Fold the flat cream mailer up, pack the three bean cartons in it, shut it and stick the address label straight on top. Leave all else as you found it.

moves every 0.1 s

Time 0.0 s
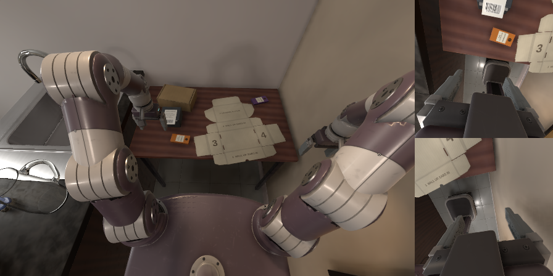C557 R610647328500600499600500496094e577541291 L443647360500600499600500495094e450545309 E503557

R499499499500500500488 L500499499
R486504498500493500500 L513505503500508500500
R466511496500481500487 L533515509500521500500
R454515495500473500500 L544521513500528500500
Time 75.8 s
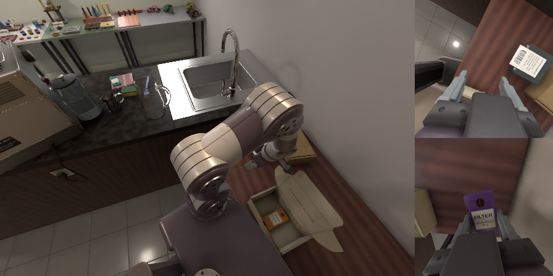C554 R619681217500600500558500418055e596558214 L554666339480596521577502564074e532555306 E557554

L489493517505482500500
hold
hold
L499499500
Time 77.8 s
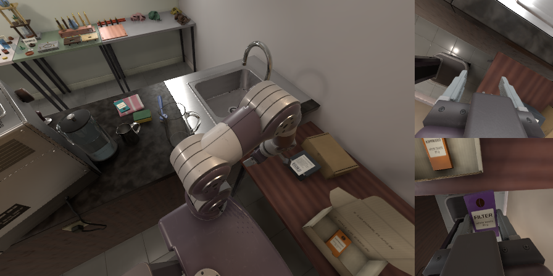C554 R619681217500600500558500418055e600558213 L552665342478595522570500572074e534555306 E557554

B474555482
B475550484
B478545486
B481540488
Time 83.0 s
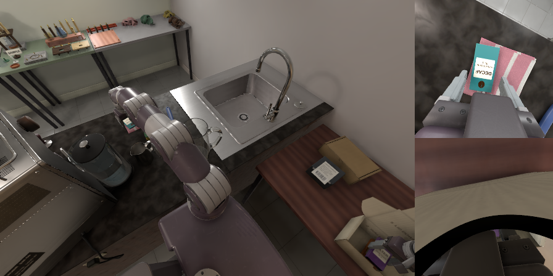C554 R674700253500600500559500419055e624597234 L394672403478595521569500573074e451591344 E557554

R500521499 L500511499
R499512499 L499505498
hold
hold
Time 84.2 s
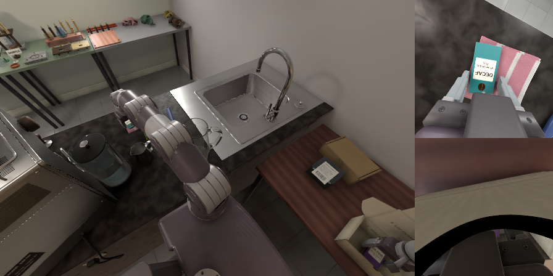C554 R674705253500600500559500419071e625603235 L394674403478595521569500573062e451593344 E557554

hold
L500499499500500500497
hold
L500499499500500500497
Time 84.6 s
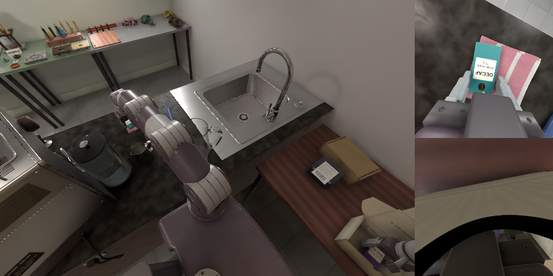C554 R674705253500600500559500419071e625603235 L394674403478595521569500573056e451593344 E557554

hold
L500499499500500500497
hold
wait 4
L500499498
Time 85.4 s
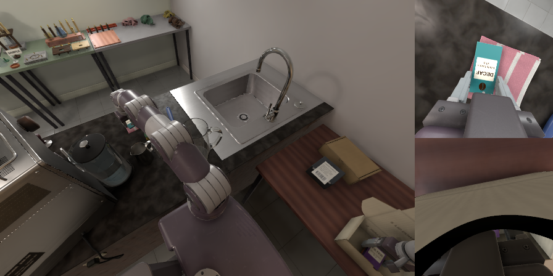C554 R674705253500600500559500419071e625603235 L394674403478595521569500573055e451593344 E557554

R501500498 L501499497
hold
hold
hold
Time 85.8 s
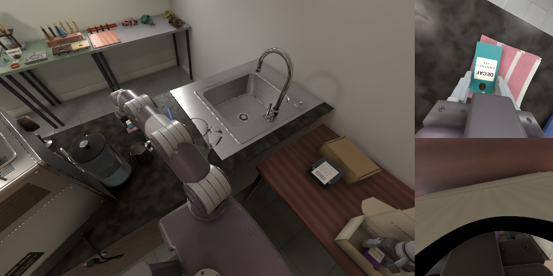C554 R674705253500600500559500419071e625603235 L394674402478595521569500573055e451593344 E557554

R500472499 L500489499
R498445499500500500497 L502477499
R487443499500496500500 L510467499
R473452499500491501497 L521463500
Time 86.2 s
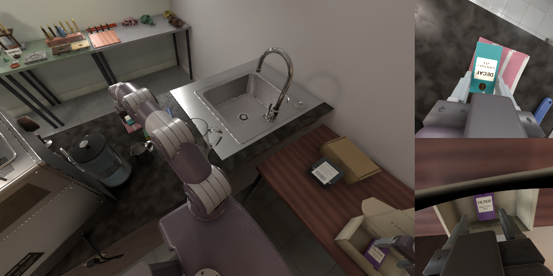C554 R672687253501600500561499421068e621587234 L396666402478595521569500573055e453586343 E557554

R458462498500486501500 L539471502
R445470498499483501497 L556483503
R440474499499481501500 L563488504
R444476499500482501497 L563490503
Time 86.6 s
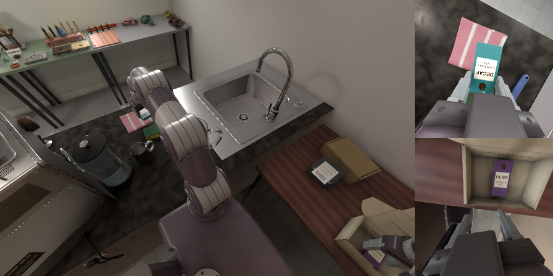C554 R647672253502600500581499441059e607566233 L421656404477595521569501573055e466570341 E557554

R464485498500488501500 L563492502500500499500
R487495498500496502497 L563493502
L565493502
R501501499500500501497 L566494500
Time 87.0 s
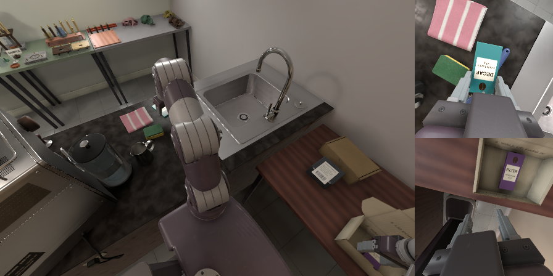C554 R641670253500600500584500446053e600560232 L449654406477595521568500573055e481561340 E557554

L565496499
R499499499500500500497 L564498498
L564499496
R500499499500500500497 L564499493
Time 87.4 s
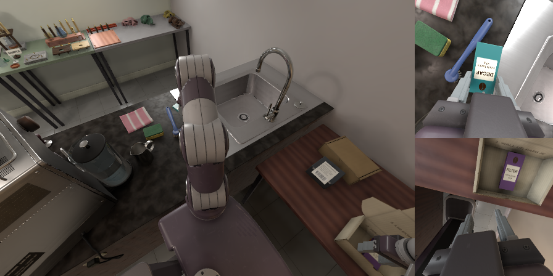C554 R641670253501600500584500446047e600560232 L477653405477595521568501573055e495557338 E557554

L564500489
R500499498500500500497 L562502485
R499499498 L561502482
R499499499500500500497 L560503477
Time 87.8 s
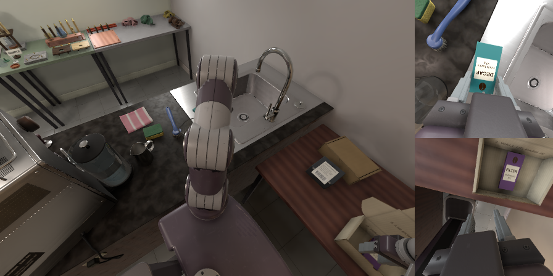C554 R641670253501600500584499446041e600560232 L504654399476595521568501573055e508555334 E557554

L557504471
R500500499501500500497 L553505465
L549506459
R499499498 L545506456
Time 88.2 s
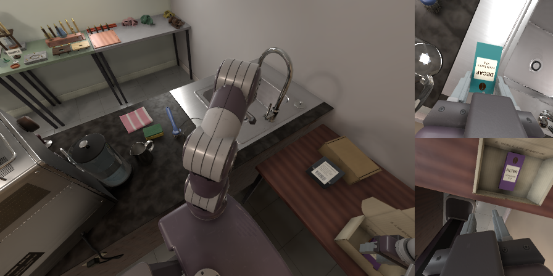C554 R641670253500600500584500446038e600560232 L527656383476595521568501573055e518554327 E557554

L542507452
L540507451499501498500
L538507452499505498500
R500499500500500500497 L537506452499511499500
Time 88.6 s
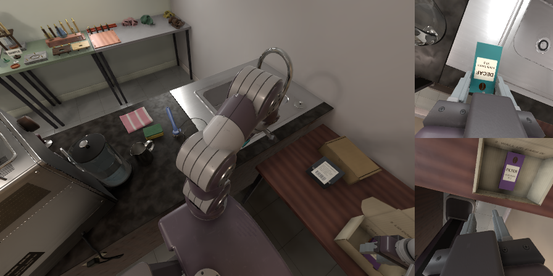C554 R640670253500600500584500446038e600560232 L544659363478595523572500569055e526553317 E557554

L537505456499519499500
R499500499 L537506460499525499500
L537507462499528500500
L538509464499530500500
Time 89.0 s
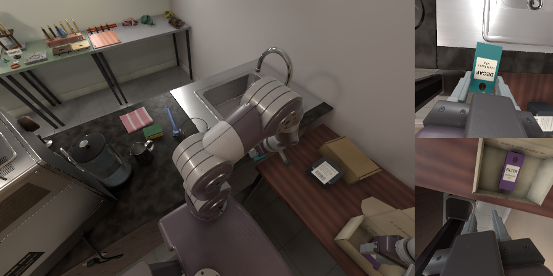C554 R641670253500600500584500446035e600560232 L561662346488595529593501537055e531553308 E557554

L539511467499531499500
L539513469499531499500
L538515470499531500500
L536514473499528499500
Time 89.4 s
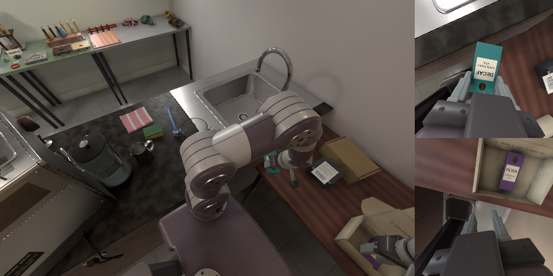C554 R641670253500600500584500446035e600560232 L578668333501595531600501492055e539557302 E557554

L522508483499517499500
L507502493499506499500
hold
hold
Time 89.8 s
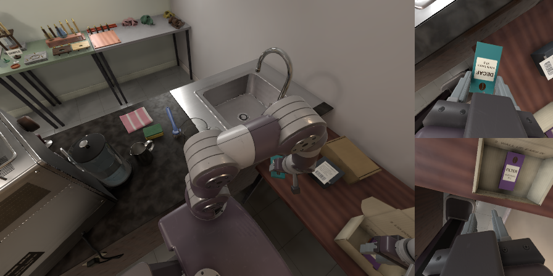C554 R640670253500600500584500446035e600560232 L582670330505595530598500482055e541558301 E557554

hold
hold
R499499500 L499500500
R499498501 L499500501
hold
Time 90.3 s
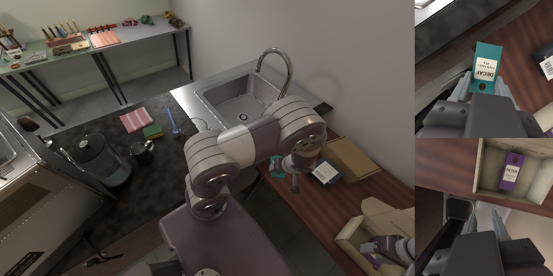C554 R640670253500600500584500446035e600560233 L582670330505595530598500482055e541558301 E557554

hold
hold
B501497500
B503490501
B506479503
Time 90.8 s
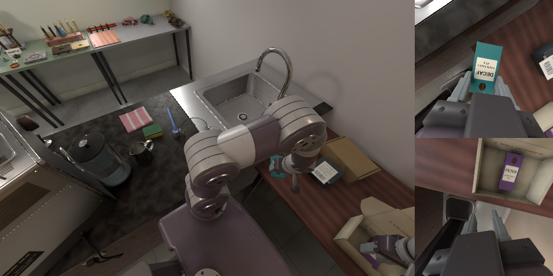C554 R641669253501600500584499446035e601560232 L582670330506595530598500482055e542558300 E557554

B510469504
R502501496 B513460504
B516451505
B517445506
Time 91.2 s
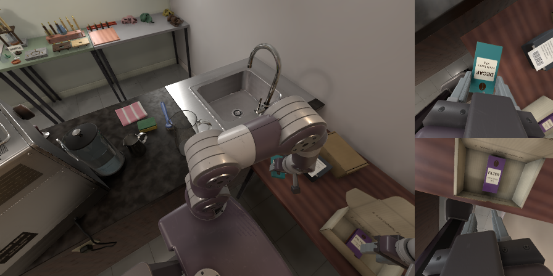C554 R641670253501600500584500446035e601560232 L582670330506595530598500482055e542558300 E557554

B519442507
B520440507
B519439507
B518441507
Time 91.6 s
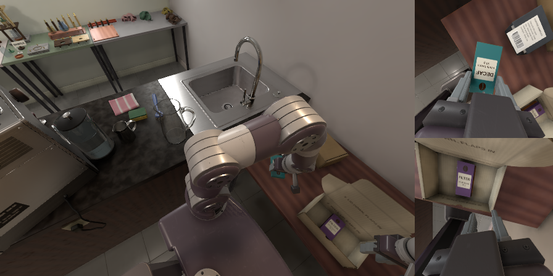C554 R640670253500600500584500446035e599560233 L582670331505595530598500482055e541558301 E557554

B518444506
B516451505
B513458505
B511467504
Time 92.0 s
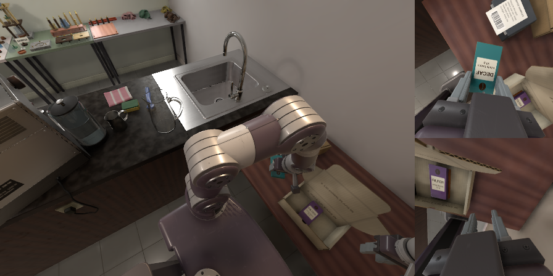C554 R640670254500600500584500446035e598560233 L581670331505595530598500482055e540558302 E557554

B508477503
B504487502
hold
hold
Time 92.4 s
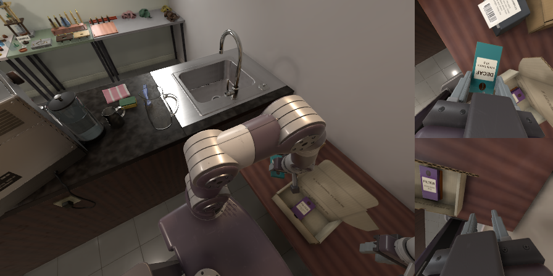C554 R640670254500600500584500446035e598560233 L581670331505595530598500482055e540558302 E557554

hold
hold
hold
hold
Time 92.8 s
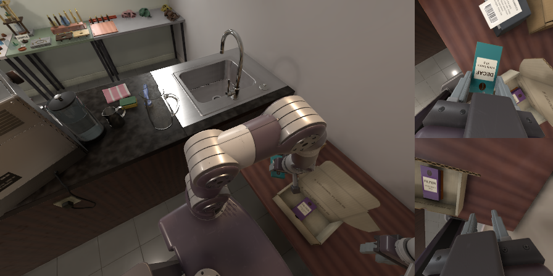C554 R640670253500600500584500446035e600560233 L582670330505595530598500482055e541558301 E557554

hold
hold
E498500
E485501
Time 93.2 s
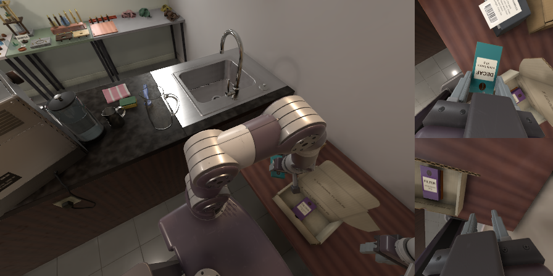C554 R640670253500600500584500447035e600560233 L582670331505595530598500482055e541558301 E557554

E458503
E424504
E393506
E373507
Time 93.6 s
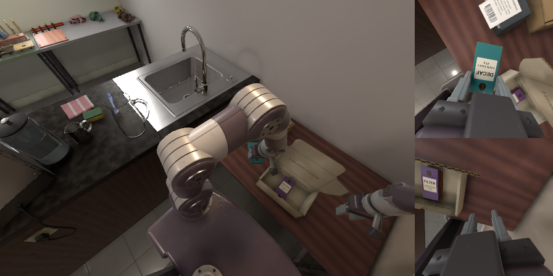C555 R630670290500600500596500472035e596560259 L552670349497595530600500510055e521558309 E541555

E367507
E375507
E398505
E432504
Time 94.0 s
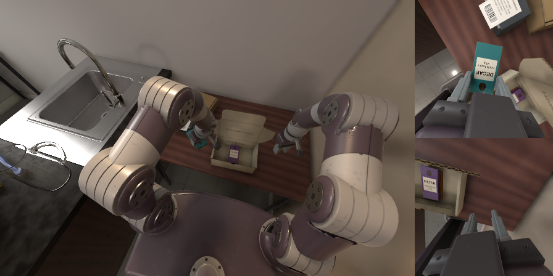C557 R581669348500600500597500526035e569559305 L485669358482595524580500560055e479557308 E510557

hold
hold
hold
hold
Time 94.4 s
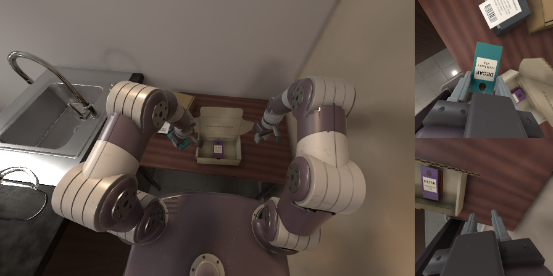C557 R567669357500600500593500537035e560559312 L470669355479595522572500569055e470557305 E503557

hold
hold
R499498500500498500500 L503500499500502500500
R497490506502488502500 L523505500500511500500
R495483513504477504500 L543511502500521500500
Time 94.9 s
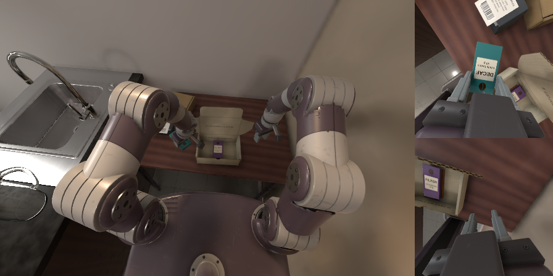C557 R566667359499600502589500545035e560558312 L474670355480595523577500564055e472558305 E503557

R494483516505472505500 L552513502500526500500
R493487518505471505497 L554513501500527499500
R492489518504471504500 L553513501500527499500
R491488518505471504500 L553513501500527499500
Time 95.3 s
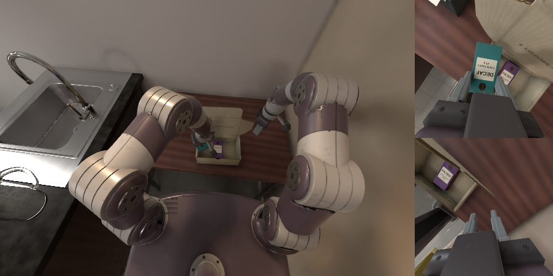C557 R563661367490599506562502579032e560558313 L497676356491595529596501529055e483564307 E503557

R491488518505470505500 L554513501501528499500
R491488517505470505500 L550512501501526499500
R491488517505470505500 L531507500500516499500
R492489516505473504497 L509502499
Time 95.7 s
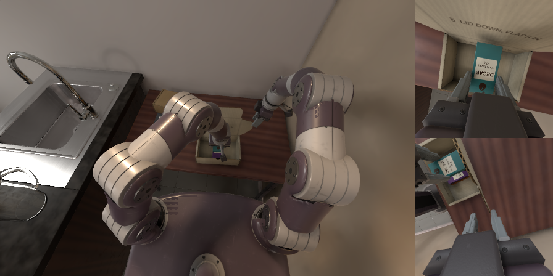C557 R559656375479598505520499598032e561560316 L516682357501595530600501495055e492569309 E503557

R494492509503484502500
R497497501501495501500
R499499499
hold
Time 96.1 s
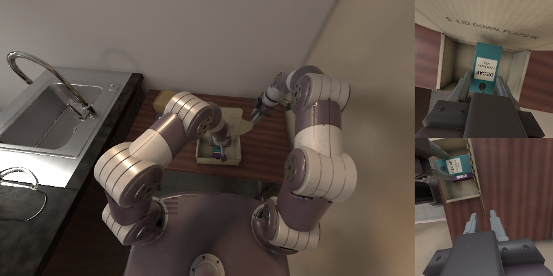C557 R558654377476597505505497600029e562561317 L517682357502595530600500494055e492569309 E503557

L500499499
hold
hold
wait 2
L498499499
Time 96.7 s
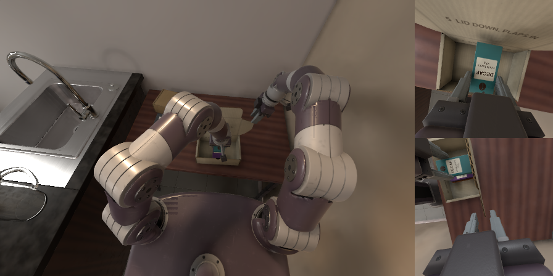C557 R558654377476597505506497600029e562561317 L517682357502595530600500495055e492569309 E503557

R498498498
hold
R499499499
hold
hold
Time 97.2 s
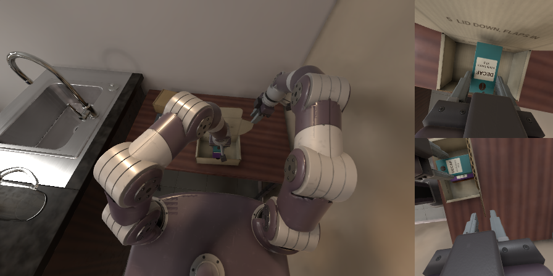C557 R558654377476597505506497600029e562561317 L517682357502595530600500495055e492569309 E503557

L499515498
L498530497
L498532498
L499526499
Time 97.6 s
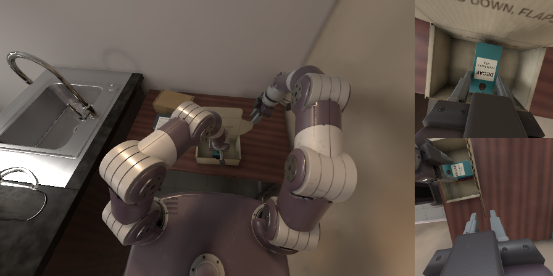C557 R558654377476597505506497600029e562561317 L516693357501595530600500495055e493578311 E503557

L499519498
L499513498
L499506499
L499501499500500500516
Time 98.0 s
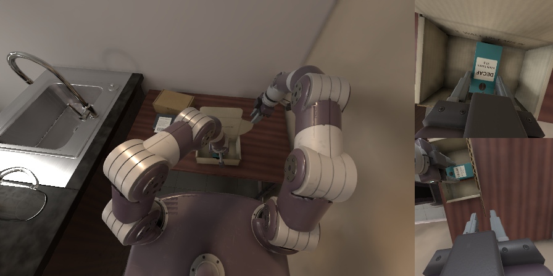C557 R558654377476597505506496600029e562561317 L516698357502595530600500495055e494583312 E503557

hold
hold
hold
hold
hold
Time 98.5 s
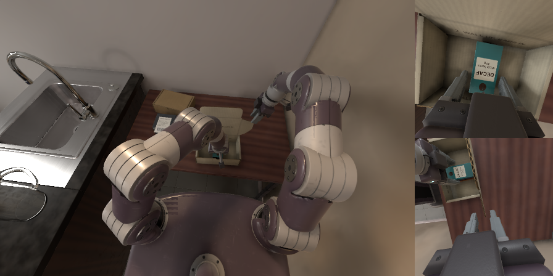C557 R558654377476597505506497600029e562561317 L516698356502595530600500495071e494584311 E503557

L499479501494500501500
L498458502487500501497
R499499500 L487458500487506501500e488459514
L469469499491514501497
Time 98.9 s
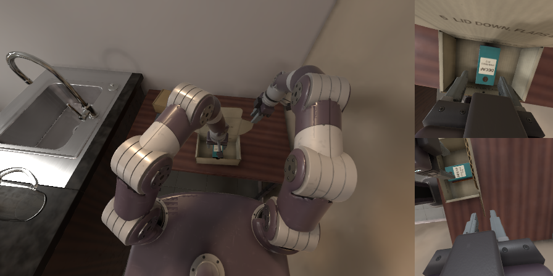C557 R557654377476597505506497600029e561561317 L512683357502599515599500488065e492569317 E503557

L454477500495520501500
L446482502498525502497
L442486503499526502500
L441486503500526502497
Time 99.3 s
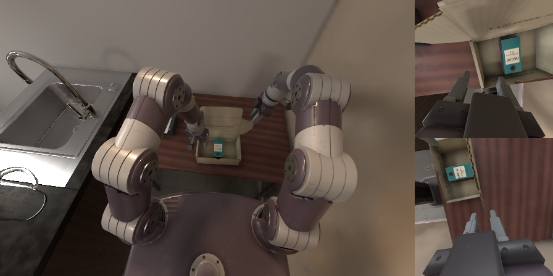C557 R558654377476597505506497600029e562561317 L489676358505599511588500453059e477560319 E503557

L443486503500527502500
L445486503499527502497
L451486505499527501500
L460485508500526500497
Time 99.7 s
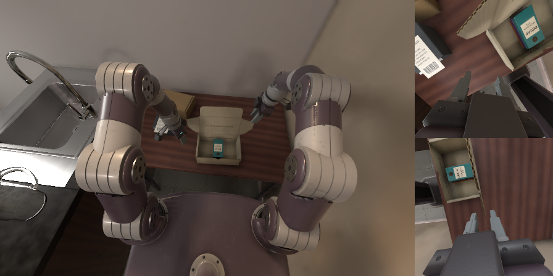C557 R558654377476597505506497600029e562561317 L468670360509599508562500421053e462555318 E503557

L473483513501526499500
L486482518501526498497
L503481523501526497500
L520479529502526496497
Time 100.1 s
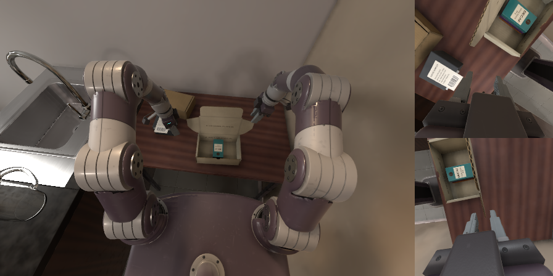C557 R558654377476597505506496600029e562561317 L465662370516599504526500403047e456555319 E503557

L532477533502525495500
L539476535502525494497
L530483525501518495500
L513493510501508497497
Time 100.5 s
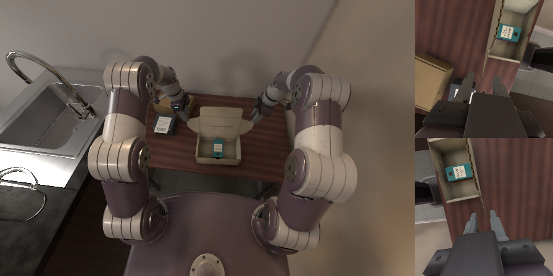C557 R558654377476597505506497600029e561561316 L478654382524597499495501400041e460559324 E503557

hold
L499498498501499499497
L499499499500499500500
L500500499500500500497
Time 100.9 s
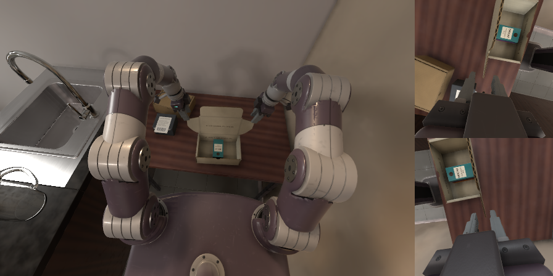C557 R558654377476597505506496600029e562561317 L478654382524597500494501400035e461560325 E503557

hold
L500499499500500500497
hold
R499501498 L500501498500500500497
